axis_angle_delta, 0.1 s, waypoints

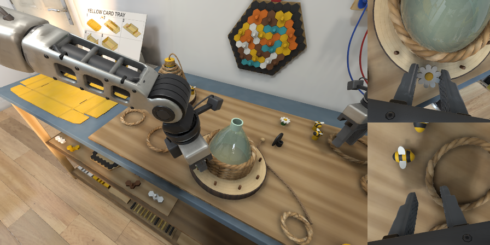R 523 -377 57, 0 0 -100, 36 -93 -1, 33. L 374 24 70, 17 -26 -95, -84 -54 0, 30. Base. Head 10 42. Camera 122 15 420, 73 13 -67, 18 -98 0

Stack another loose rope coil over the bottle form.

right position: 0.2 0.1 -3.3; rotation: -0.58 -0.31 0.76 0.4; gripper: 3.4
left position: 0.0 0.0 -0.8; rotation: -0.04 0.06 1.00 0.3; gripper: 2.3
base: 0.0 0.0 0.0
head: 0.2 -0.6
